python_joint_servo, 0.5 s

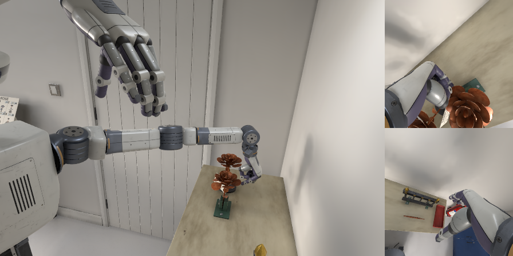R joints 149 -5 -97 48 -67 98 -128, 483 76 1526, 0 0 -100, 100 0 0, 96, tips 15 -12 123, 21 106 124, 4 106 125, -13 107 122, -28 104 102. L joints 76 62 -61 30 75 -83 -18, 503 698 1014, -45 -13 -88, -85 -25 47, 0, tips 21 -44 80, 17 -47 124, 6 -44 74, -10 -40 66, -22 -39 60. Torso joints 766. Base. Camera 736 -167 1620, -46 80 -38, 86 51 4
right.servo_j([2.604, -0.081, -1.700, 0.832, -1.177, 1.714, -2.226])
right.gripper.move(0.096)
right.move_thumb(0.015, -0.012, 0.123)
right.move_index(0.021, 0.106, 0.124)
right.move_middle(0.004, 0.106, 0.125)
right.move_ring(-0.013, 0.107, 0.122)
right.move_little(-0.028, 0.104, 0.102)
left.servo_j([1.318, 1.079, -1.066, 0.517, 1.317, -1.451, -0.310])
left.gripper.move(0.000)
left.move_thumb(0.021, -0.044, 0.080)
left.move_index(0.017, -0.047, 0.124)
left.move_middle(0.006, -0.044, 0.074)
left.move_ring(-0.010, -0.040, 0.066)
left.move_little(-0.022, -0.039, 0.060)
torso.move(0.766)
base.move(0.000, 0.000, 0.000)

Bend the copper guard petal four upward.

right.servo_j([2.601, -0.075, -1.701, 0.836, -1.178, 1.712, -2.227])
left.servo_j([1.152, 1.170, -0.980, 0.493, 1.448, -1.342, -0.624])
left.move_thumb(0.021, -0.044, 0.081)
left.move_middle(0.006, -0.043, 0.075)
